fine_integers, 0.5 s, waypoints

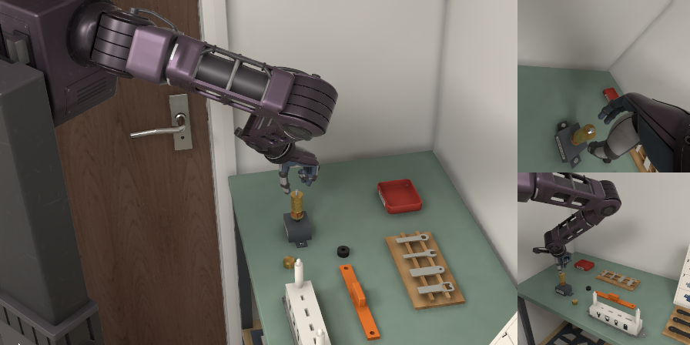R 398 -257 994, -1 0 -100, 98 -22 -1, 37, tips 13 14 105, 20 64 106, 5 65 105, -9 34 55, -18 33 50. Base. Camera -754 -1163 2041, 62 54 -57, 64 -77 -4
39837,-25658,99415,-24468,-19641,113,3747,1274,1448,10483,2040,6435,10552,512,6475,10513,-861,3407,5516,-1829,3276,4988,0,0,0

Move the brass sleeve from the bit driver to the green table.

40151,-25412,95381,-24533,-19542,-42,1686,1281,2483,10490,2041,5275,10555,509,5510,10513,-868,3405,5417,-1807,3274,4999,-4,-2,6
